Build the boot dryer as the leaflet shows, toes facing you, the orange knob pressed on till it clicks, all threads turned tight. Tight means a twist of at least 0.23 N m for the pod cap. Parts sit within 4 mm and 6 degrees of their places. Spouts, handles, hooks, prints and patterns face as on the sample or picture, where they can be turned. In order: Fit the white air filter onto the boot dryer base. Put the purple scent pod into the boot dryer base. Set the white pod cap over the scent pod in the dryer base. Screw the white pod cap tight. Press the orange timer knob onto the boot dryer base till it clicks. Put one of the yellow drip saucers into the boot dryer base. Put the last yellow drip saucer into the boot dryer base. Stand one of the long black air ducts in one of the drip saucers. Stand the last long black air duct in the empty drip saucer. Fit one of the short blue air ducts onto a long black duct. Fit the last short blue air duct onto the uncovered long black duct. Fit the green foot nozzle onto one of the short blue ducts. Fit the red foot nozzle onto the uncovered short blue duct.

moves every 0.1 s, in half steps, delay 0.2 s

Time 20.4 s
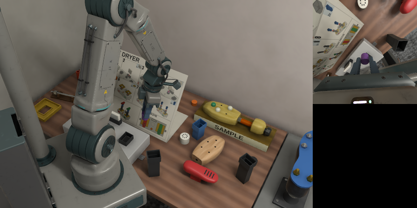C543 R488723471480598495522500402025e473591435

R403536512
R406538521
R413538528
R423536529
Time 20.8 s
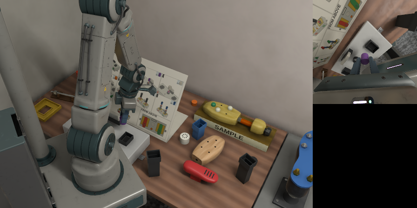C543 R464732474480598495522500402025e467594443

R441528527
R461520524
R481510515
R493502504
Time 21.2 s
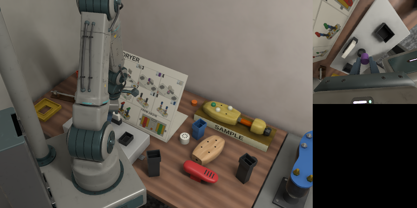C543 R451738480480598495522500402025e462598452

hold
hold
R501506501
R502512504
